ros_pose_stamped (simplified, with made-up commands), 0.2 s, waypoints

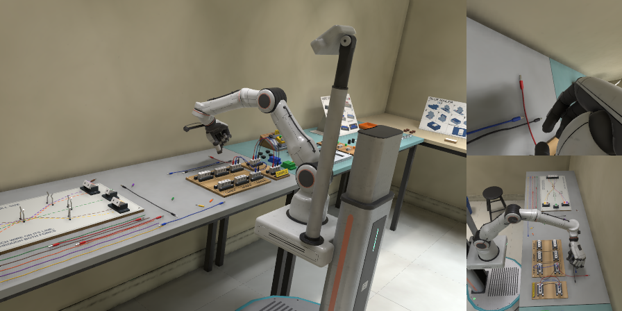R 707 -173 75, -38 -31 -87, 62 -78 0, 7, tips 24 47 155, 25 87 156, 9 62 105, -14 57 94, -31 55 84. Base. Camera -763 1511 785, 61 -73 -31, -74 -66 12
pose: {position: {x: 0.7068, y: -0.1731, z: 0.0752}, orientation: {x: 0.914, y: 0.318, z: -0.239, w: 0.084}}
gripper: {position: 0.0065}
thumb: {thumb_x: 0.0243, thumb_y: 0.0465, thumb_z: 0.1546}
index: {index_x: 0.0255, index_y: 0.0871, index_z: 0.1564}
middle: {middle_x: 0.0093, middle_y: 0.0617, middle_z: 0.1049}
ring: {ring_x: -0.0139, ring_y: 0.0569, ring_z: 0.0937}
little: {little_x: -0.0305, little_y: 0.0555, little_z: 0.0845}
base: {forward: 0.0000, left: 0.0000, turn_left: 0.000}

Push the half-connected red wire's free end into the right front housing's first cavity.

pose: {position: {x: 0.7238, y: -0.1832, z: 0.0730}, orientation: {x: 0.944, y: 0.268, z: -0.184, w: 0.058}}
gripper: {position: 0.0063}
thumb: {thumb_x: 0.0244, thumb_y: 0.0466, thumb_z: 0.1546}
index: {index_x: 0.0255, index_y: 0.0870, index_z: 0.1563}
middle: {middle_x: 0.0093, middle_y: 0.0617, middle_z: 0.1051}
ring: {ring_x: -0.0139, ring_y: 0.0567, ring_z: 0.0937}
little: {little_x: -0.0303, little_y: 0.0556, little_z: 0.0845}
base: {forward: 0.0000, left: 0.0001, turn_left: 0.000}
